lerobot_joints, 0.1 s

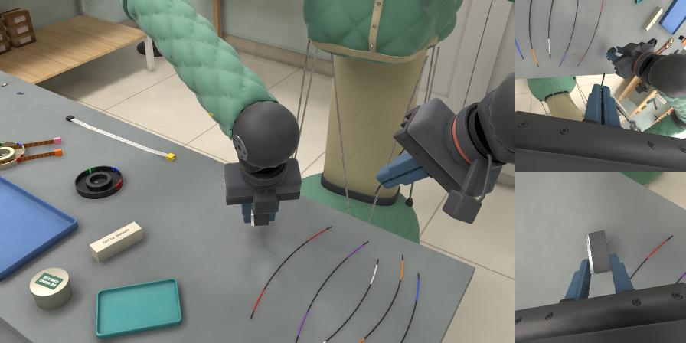R joints 95 11 -109 74 108 -92 26, 822 64 60, -28 -19 -94, -57 82 1, 29. L joints 77 47 -66 81 121 -93 -144, 858 267 229, -25 -63 -73, 9 -77 63, 1. Torso joints 592. Camera 1400 357 611, -72 -37 -58, -46 89 0
{"right_j1.pos": 94.7, "right_j2.pos": 10.6, "right_j3.pos": -108.6, "right_j4.pos": 74.2, "right_j5.pos": 108.3, "right_j6.pos": -91.5, "right_j7.pos": 25.8, "right_grip.pos": 27, "left_j1.pos": 77.5, "left_j2.pos": 46.9, "left_j3.pos": -66.4, "left_j4.pos": 80.7, "left_j5.pos": 120.9, "left_j6.pos": -92.7, "left_j7.pos": -143.5, "left_grip.pos": 1, "t1.pos": 592.2}

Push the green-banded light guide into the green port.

{"right_j1.pos": 96.0, "right_j2.pos": 14.7, "right_j3.pos": -107.3, "right_j4.pos": 81.8, "right_j5.pos": 101.0, "right_j6.pos": -83.3, "right_j7.pos": 15.8, "right_grip.pos": 0, "left_j1.pos": 77.5, "left_j2.pos": 46.9, "left_j3.pos": -66.5, "left_j4.pos": 80.7, "left_j5.pos": 120.9, "left_j6.pos": -92.7, "left_j7.pos": -143.6, "left_grip.pos": 3, "t1.pos": 592.2}
